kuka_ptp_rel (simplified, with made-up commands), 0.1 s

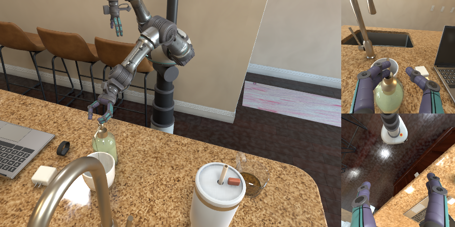R joints 155 -9 55 59 -16 -98 -38, 272 40 1211, 0 0 -100, 0 100 0, 83, tips 0 -50 96, 8 49 97, -8 49 97. L joints 140 22 -12 84 49 28 42, 482 446 1107, 70 63 -34, 67 -74 -1, 23, tips 0 17 95, 8 -17 96, -8 -17 96. Torso joints 341. Camera 578 1016 1568, -42 -67 -62, -87 49 6

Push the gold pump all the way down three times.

R: PTP_REL {A1 -0.06, A2 -0.06, A3 -0.01, A4 -0.14, A5 -0.01, A6 -0.06, A7 -0.02}
L: PTP_REL {A1 -0.21, A2 0.20, A3 0.13, A4 -0.05, A5 -0.34, A6 0.13, A7 0.21}
